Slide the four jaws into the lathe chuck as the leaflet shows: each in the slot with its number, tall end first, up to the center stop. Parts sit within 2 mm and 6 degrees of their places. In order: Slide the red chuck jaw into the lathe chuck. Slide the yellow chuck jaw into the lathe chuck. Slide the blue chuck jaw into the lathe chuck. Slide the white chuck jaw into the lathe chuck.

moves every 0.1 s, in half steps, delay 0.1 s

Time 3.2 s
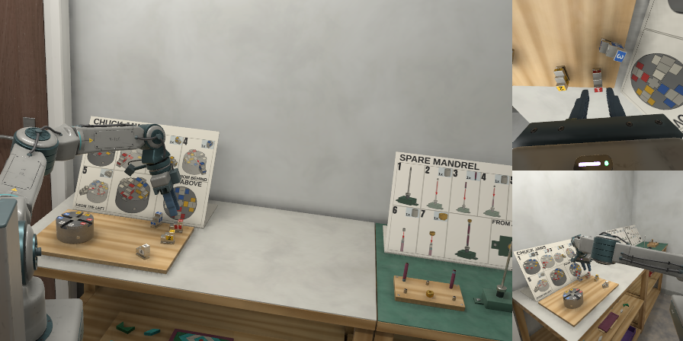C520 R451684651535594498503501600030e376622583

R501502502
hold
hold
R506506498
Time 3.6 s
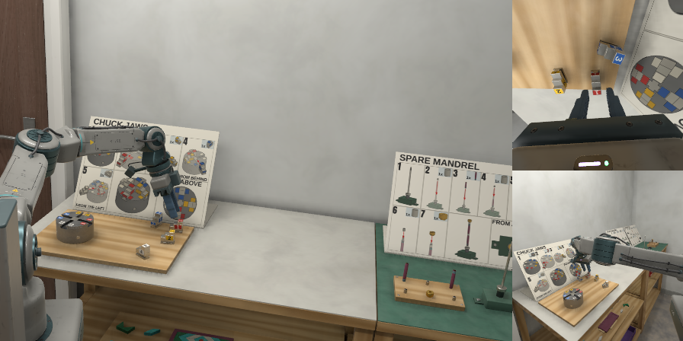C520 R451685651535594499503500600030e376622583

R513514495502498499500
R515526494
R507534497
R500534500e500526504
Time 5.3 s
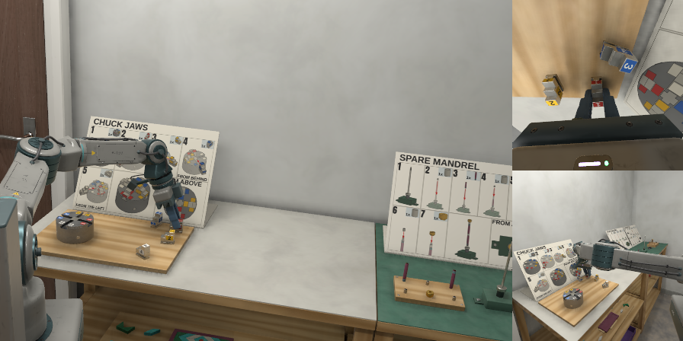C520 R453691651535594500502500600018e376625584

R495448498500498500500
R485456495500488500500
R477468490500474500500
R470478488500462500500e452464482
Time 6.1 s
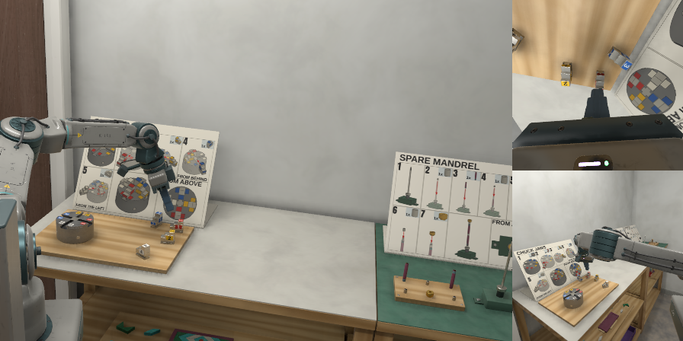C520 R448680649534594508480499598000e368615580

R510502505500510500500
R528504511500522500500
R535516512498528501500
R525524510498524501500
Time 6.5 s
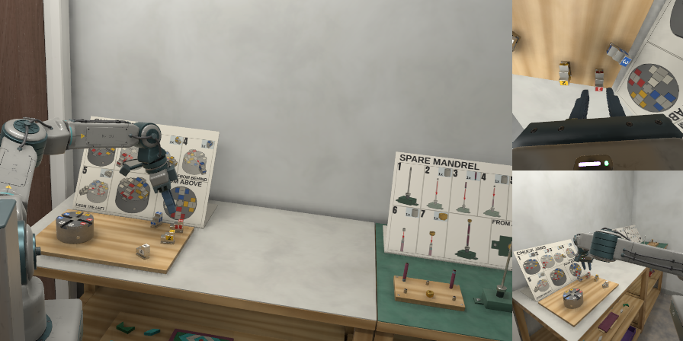C520 R451681650535594504489500599030e374618582

R512520504500514500500
hold
hold
R500500500
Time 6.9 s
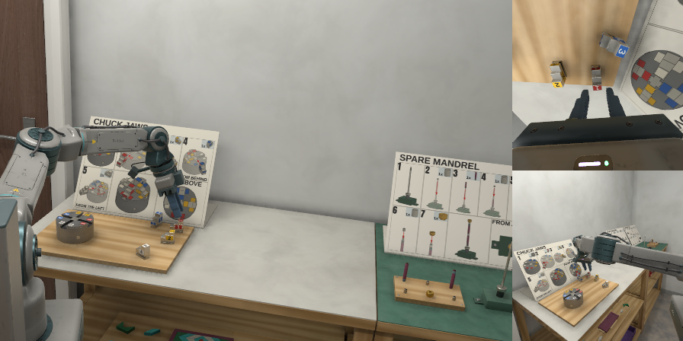C520 R454684651535594501498500600030e377621583

hold
R498510501
R498522501500502500500
R497532499
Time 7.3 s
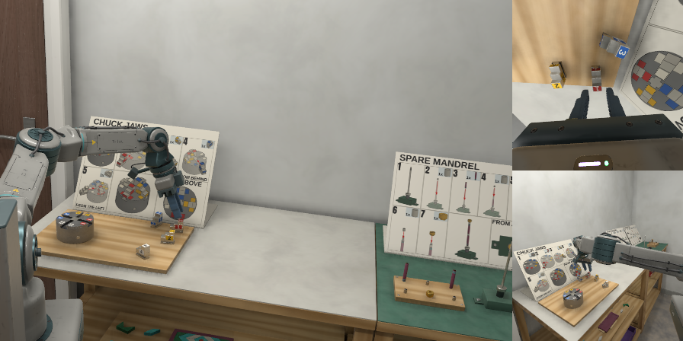C520 R453686651535594501499500600030e377622583

R499536498
R499534498
R500528500
R500516500
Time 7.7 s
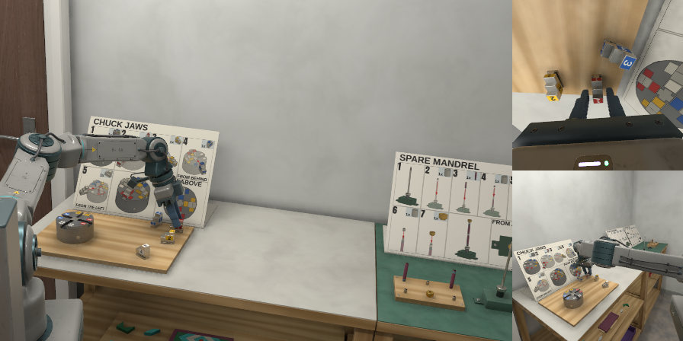C520 R453693651535594500499500600030e377625584

hold
R500500500
hold
R500500500500500500470
hold
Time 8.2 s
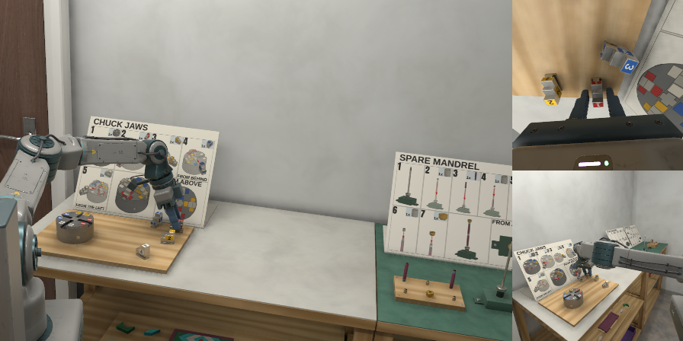C520 R453694651535594500499500600029e377625584

hold
hold
R500498500
R500484500e497498499
R500464500e500488500
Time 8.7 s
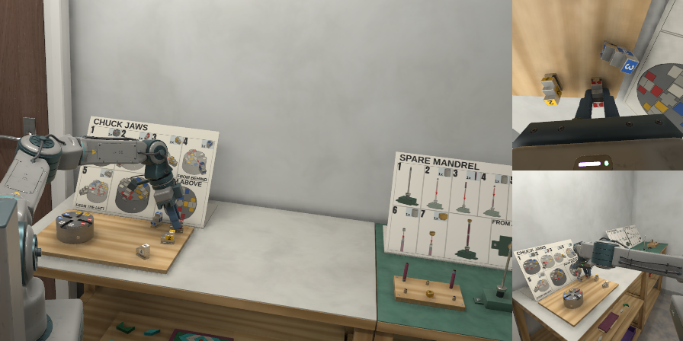C520 R453693651535594500499500600018e377625584

R497450499e493478494
R495448498500498500500
R487456494500488500500
R477466492500474500500
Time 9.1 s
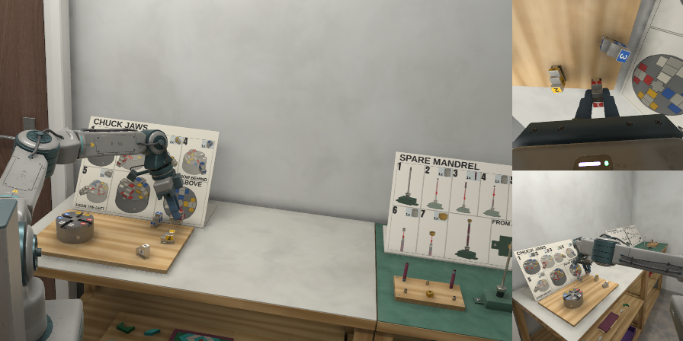C520 R452683650535594502496500600018e375620582

R467476487500458500500
R465482486500444500500
R462486485500436500500e458444473
R462488485500434500500
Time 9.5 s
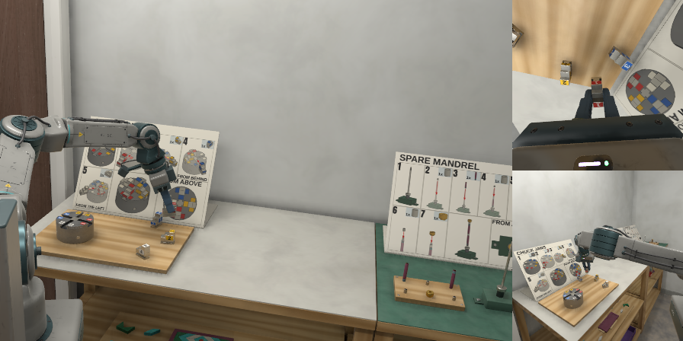C520 R445679648532594514460500591018e365609577

R462492485500434500500
R462494485500432500500
R462494485500432500500e504436471
R460494485500432500500e511440472
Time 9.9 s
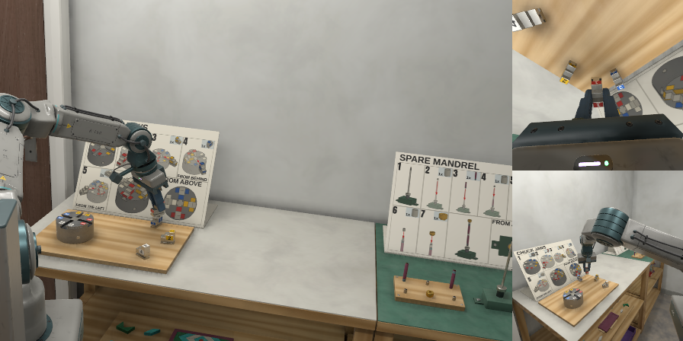C520 R438678645523594526425500567018e363595571

R460494485500432500500e520442475
R462494485500432500500e527446477
R462496485500432500500
R462496485500432500500
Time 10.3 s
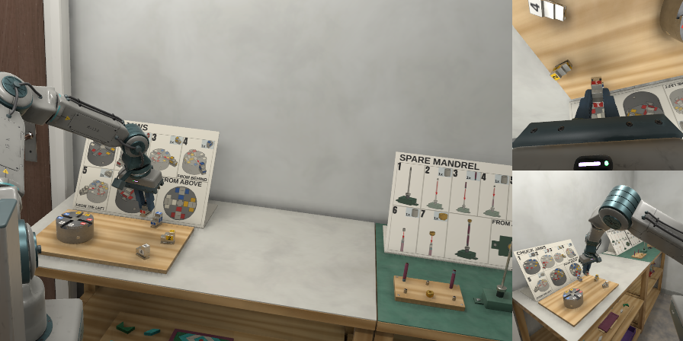C520 R429677641506594535402500518018e368584566

R462494485500432500500
R462494485498432501500e530474488
R460494485498432501500e527482492
R461496487500432500500e526486494
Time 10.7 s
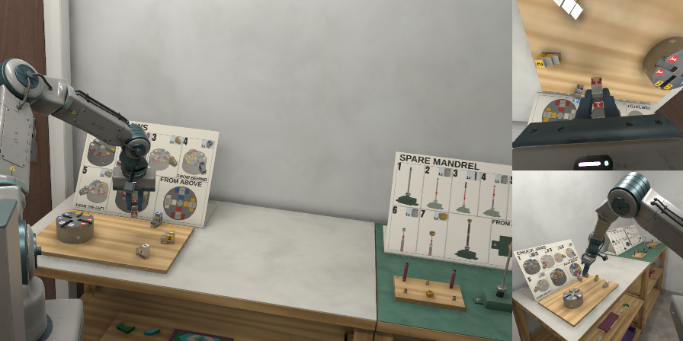C520 R421676638490594533405500469018e375577563

R462496485501434502500e524488495
R464496484501434502500e521492498
R462496485500432500500e519496499
R463496487500432500500e516500502
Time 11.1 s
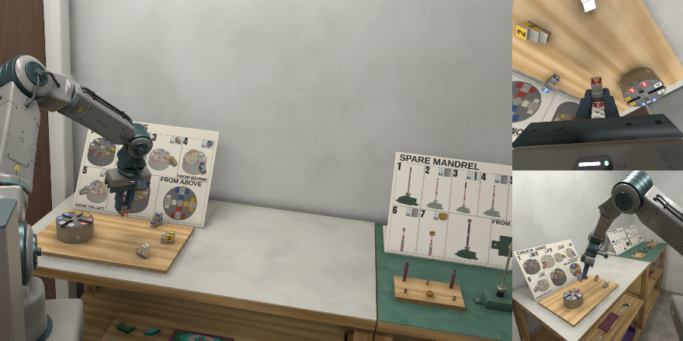C520 R413676635475594524430500428018e379576562

R463498487500440500500e510502503
R462500485501450502500e503502501
R462506485501464502500
R469510486500480500500
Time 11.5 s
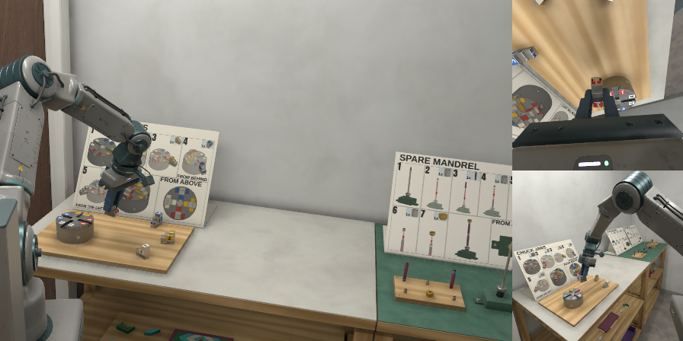C520 R406676632468594514459500409018e380576562

R479510491500490500500
hold
R500500500
hold
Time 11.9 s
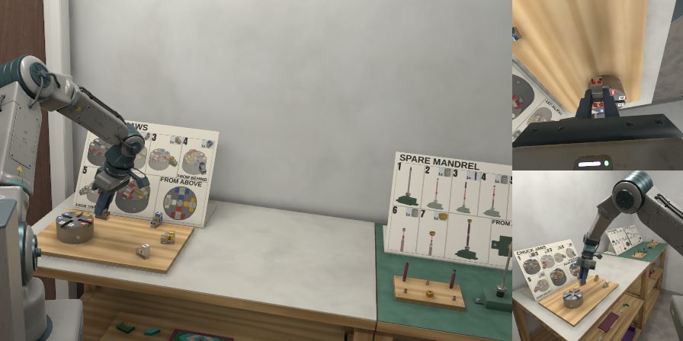C520 R402677631467594512465500406018e379576562

hold
R497500493
R493502481
R491506478502500499500
R490512480
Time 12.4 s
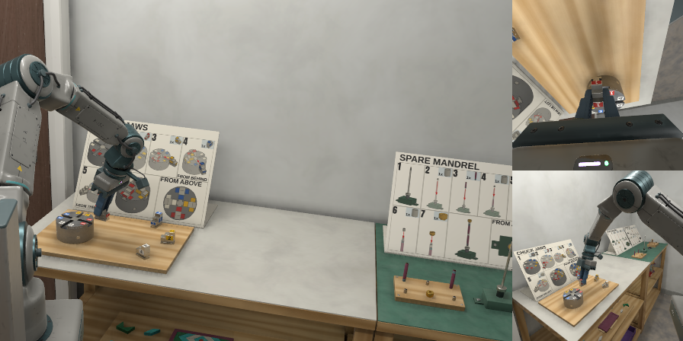C520 R402678629467594512465500406018e379574561

R492516490
R491518499
R492514501499500498500
R493508503
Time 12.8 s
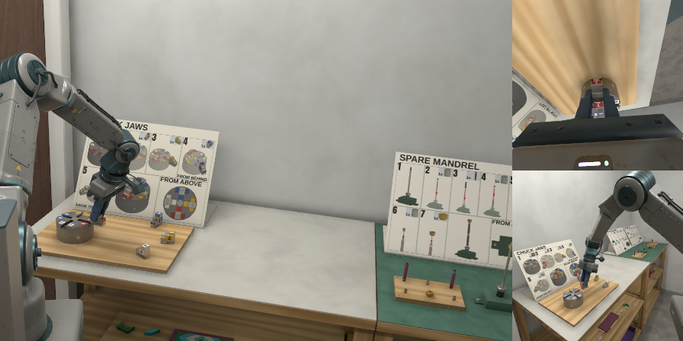C520 R400681627468594513465501406018e378575561

R494504502
R496504501
R498504501
R497504499
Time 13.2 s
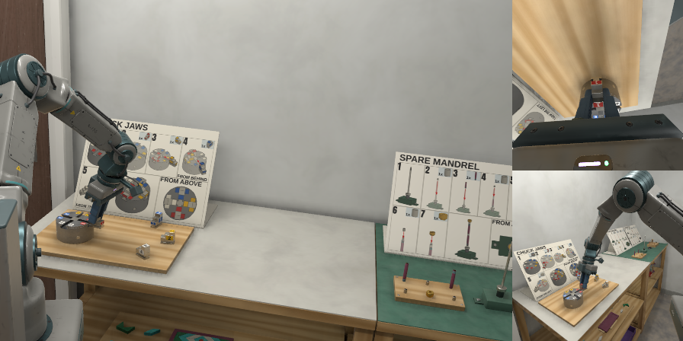C520 R399682627469594513465501406018e377575561

R500504500
hold
R496502501
R494500502
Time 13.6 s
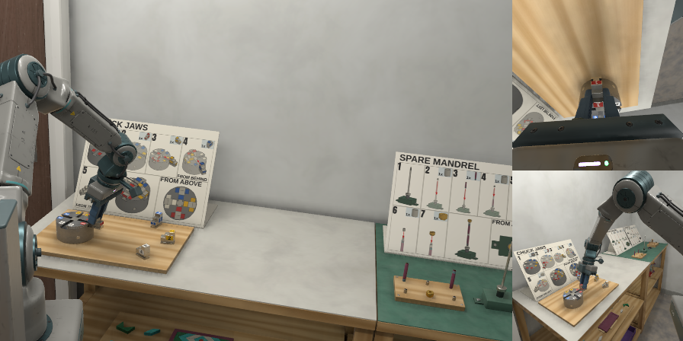C520 R399683627468594513465501406018e377575561

hold
hold
hold
R493500503500500500508
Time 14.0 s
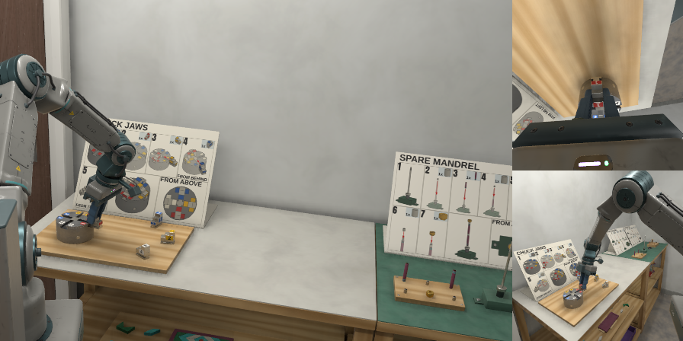C520 R398683628468594513465501406018e377575561

R485500506
R476500509
R474500510
R472500511
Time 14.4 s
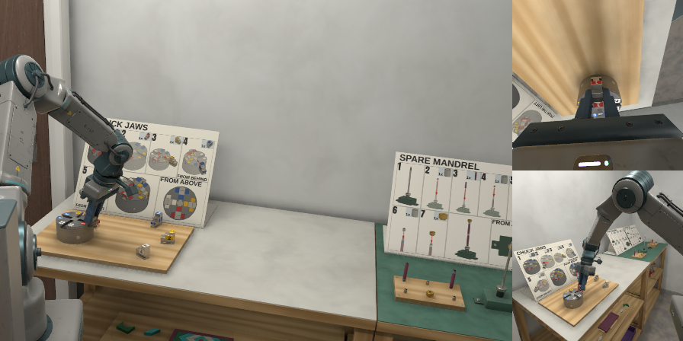C520 R395683629468594513465501406018e375576561

R474500510e482506503
R481500507
R489500504
hold
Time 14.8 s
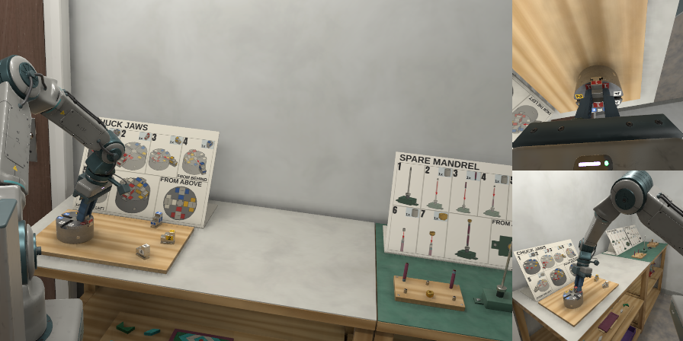C520 R390683631468594513465501406018e372576561

hold
R498500501500500500512
hold
hold
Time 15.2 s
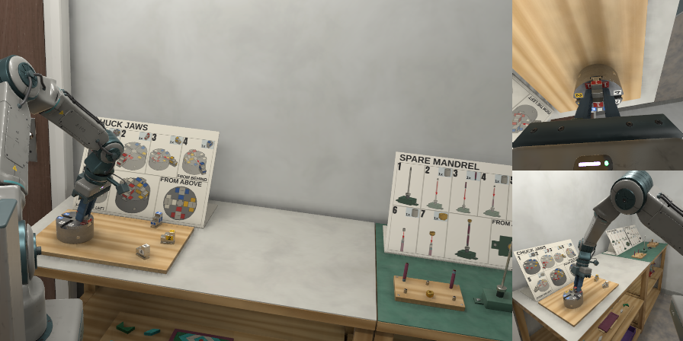C520 R389683631469594512465501406030e372576561

hold
R502496499
R502478499
R503454501
R507428502501498502500
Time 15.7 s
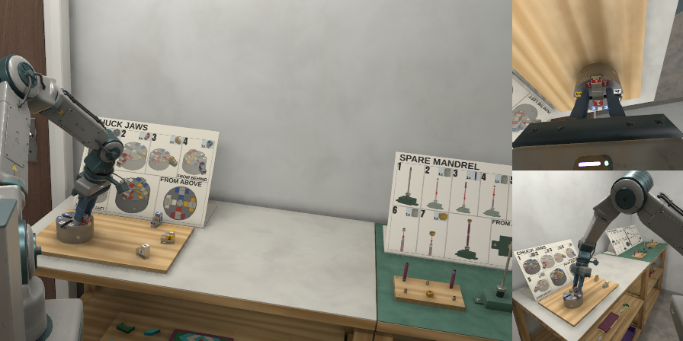C520 R390680631469594513465501406030e372574559

R517416500501496502500
R543426501500492500500e520480486
R569448501500486500500e531498503
R593480503498482501500e550516524
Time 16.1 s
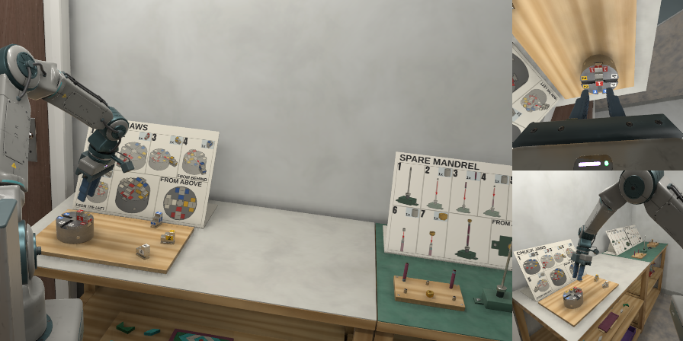C520 R396664631468594512469501405030e377570556

R615508503498480501500e566530539
R626524503500480500500e574542547
R627532502500480500500e579550544
R627536502500480500500e585558542
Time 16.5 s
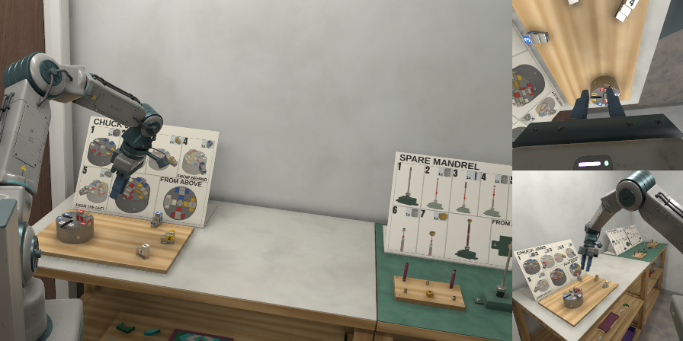C520 R420666632467594506483500401030e392578565

R623542502500480500500e587562537
R603552501500484500500e577562533
R577558500500486500500e561560526
R544556502500490500500e538548520
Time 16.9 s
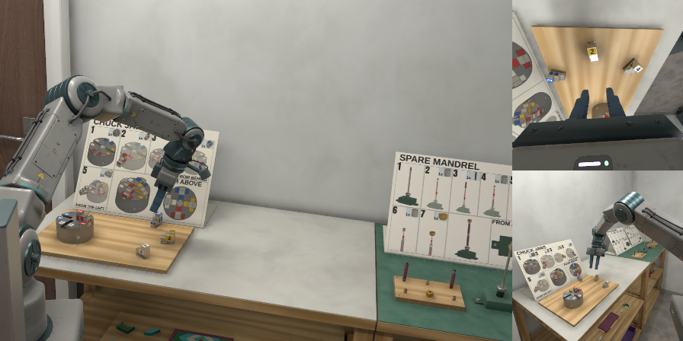C520 R443676632466594501496500400030e408591572

R522548502e520532512
R507528502502498499500e507514506
hold
hold
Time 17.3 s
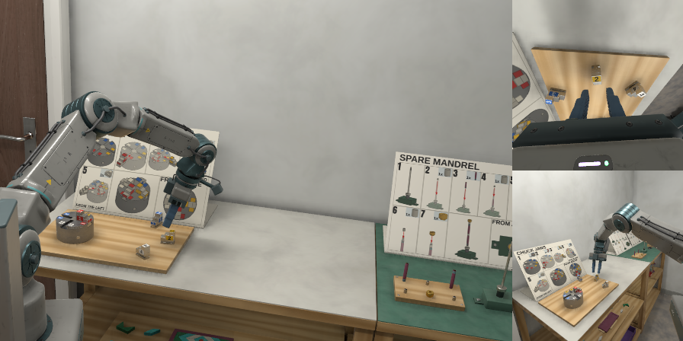C520 R448684632466594500500500400030e411595574

hold
R500514500500502500500
R502528499
R502536499500502500500
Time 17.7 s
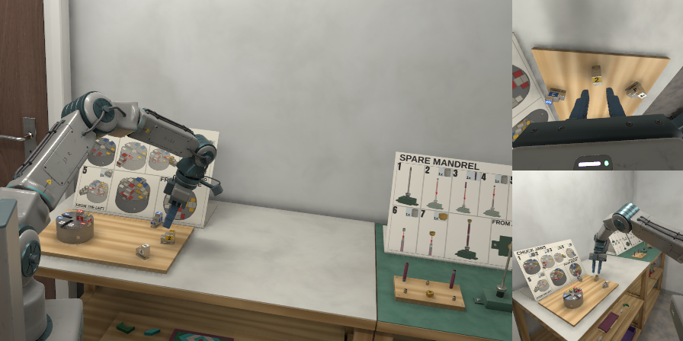C520 R448687632466594500500500400030e411596574

R500536500
R500532500
R500524500
R500514500
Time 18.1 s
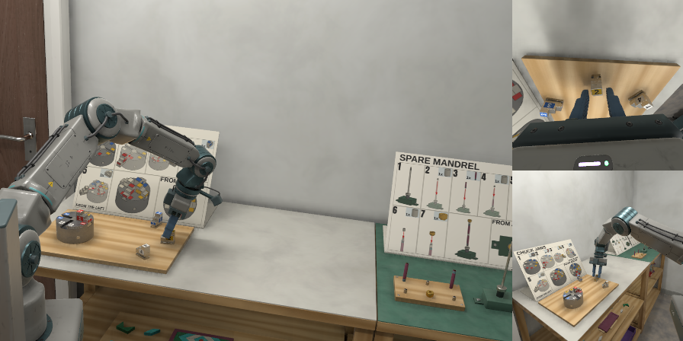C520 R448693632466594500499500400030e412600576

hold
hold
hold
R500498500500500500470
hold
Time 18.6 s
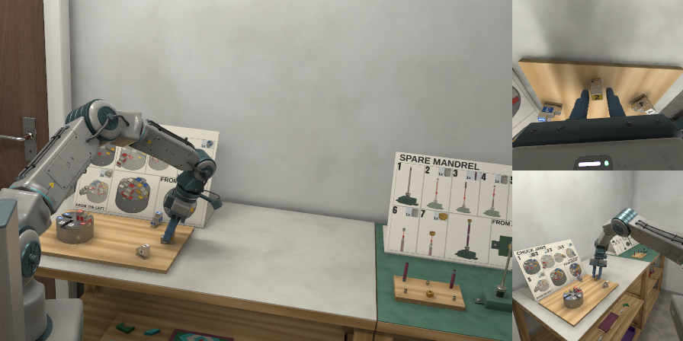C520 R448694632466594500499500400030e412600576

hold
hold
R500488500
R500466500
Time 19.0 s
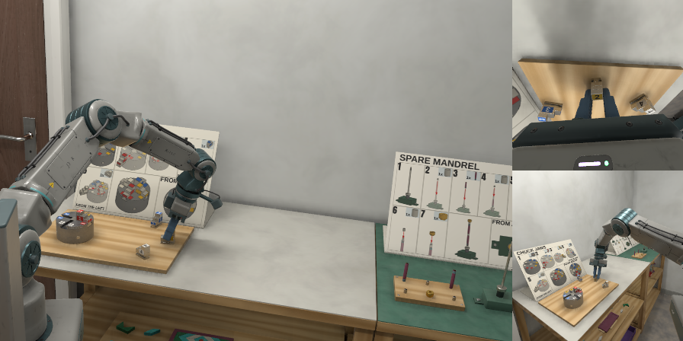C520 R448693632466594500499500400018e412599575

R494448502500502500500e486474491
R486440503500504500500e479470491
R472446511500514500500
R458460514500530500500
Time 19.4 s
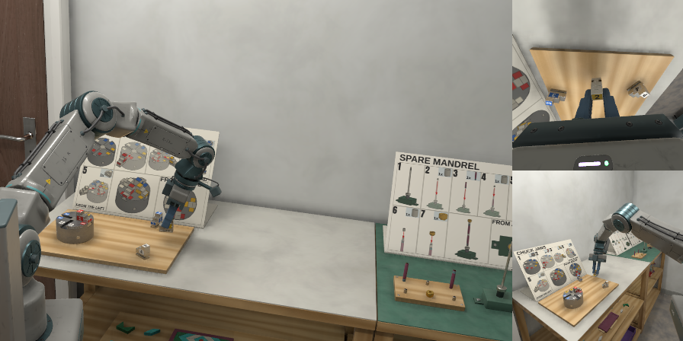C520 R444681634466594503492500400018e408593573

R447474518500546500500
R441484519498558501500
R440488521498566501500e434466485
R440492521500568500500e427470483
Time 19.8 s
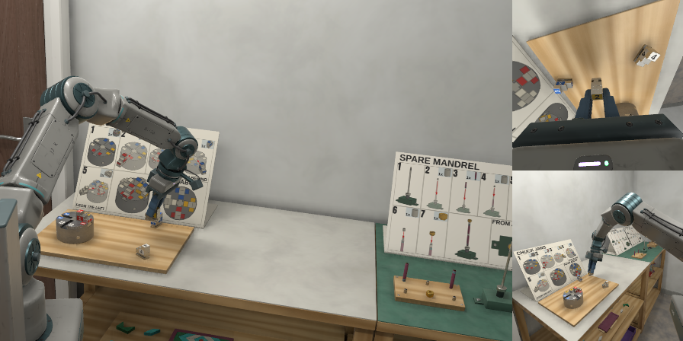C520 R433678637469594515456500410018e397585570

R439494519499570498500
R441494519499570498500
R440494521500570500500
R440494521500568500500e420490482
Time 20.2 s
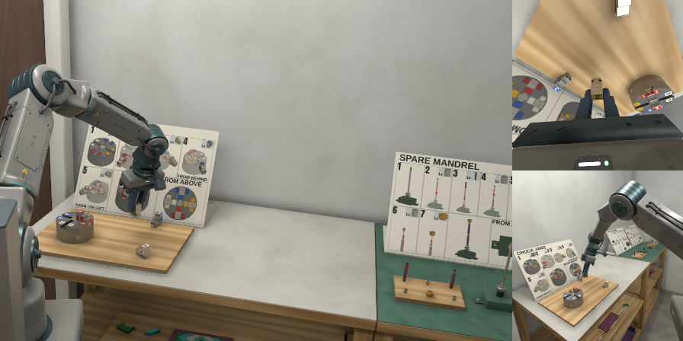C520 R419677642482594530415500448018e381580566

R439496519500568500500e412500483
R439496519500570500500
R440496521500570500500
R441496520499570498500
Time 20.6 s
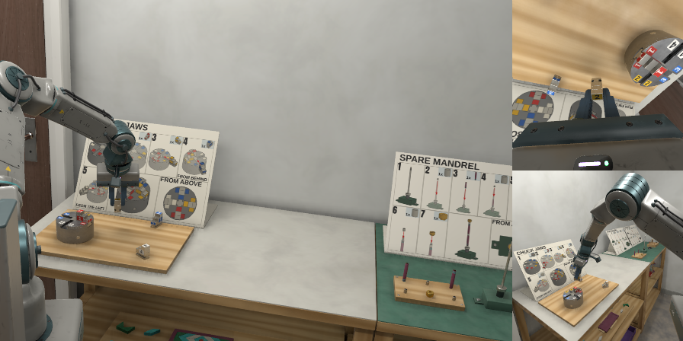C520 R408676646496594535401500489018e363581562

R440496521499566498500e407542487
R440498521500558500500e415550490
R445504519500544500500
R455512517500526500500
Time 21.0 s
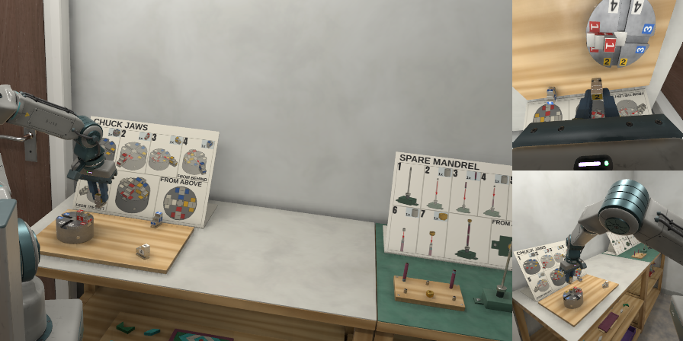C520 R394676650512594533405501532018e346590560

R470512512500512500500
hold
R498500501
hold
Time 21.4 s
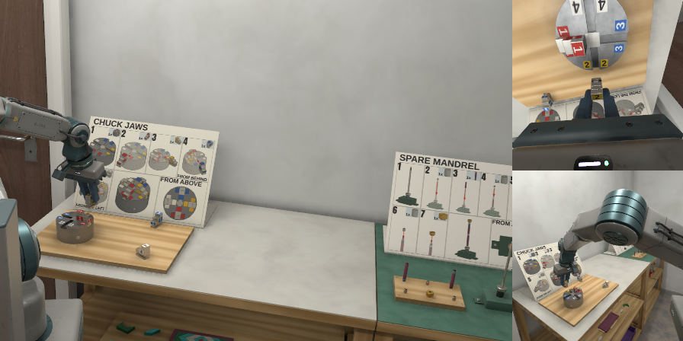C520 R391678651513594532406501535018e343593560

hold
R499506496503500501500
R495512493
R495516491
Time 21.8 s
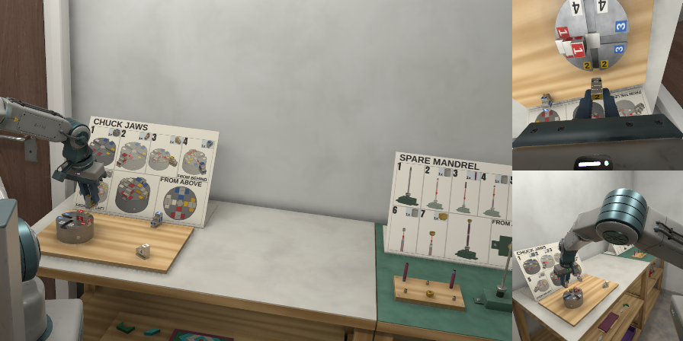C520 R391679651512593533406500535018e343593560

R496516491
R499512492
R497506493
R498504494
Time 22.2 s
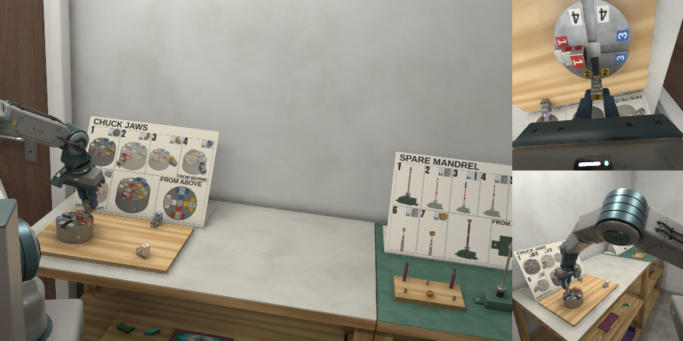C520 R390682649512593534406500535018e343593559

R499504496
R499506496
R499506496
R499502498
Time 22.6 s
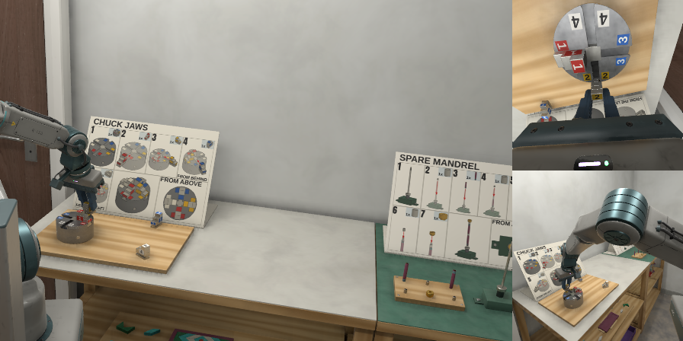C520 R390682649512593534406500535018e342593559

R499504496
R498502494
R497500493
hold
hold
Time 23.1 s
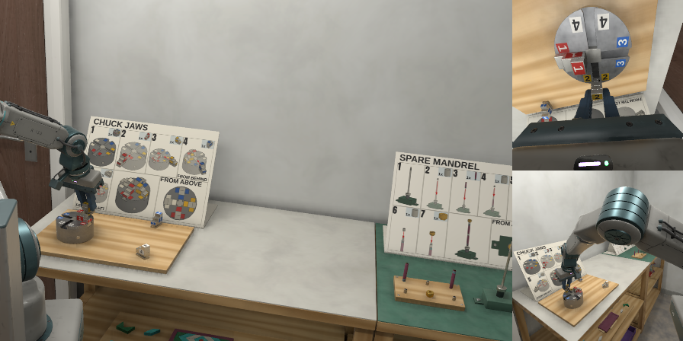C520 R390682648512593533406500535018e342592558

hold
R497500493500500500508
R494500485
R491500476
R490500474
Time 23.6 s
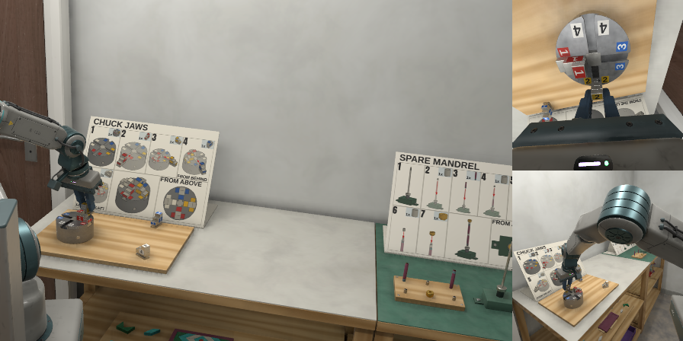C520 R389682646512593533406500535018e341591557

R489500472e485492482
R493500475
R493500481
R498500488
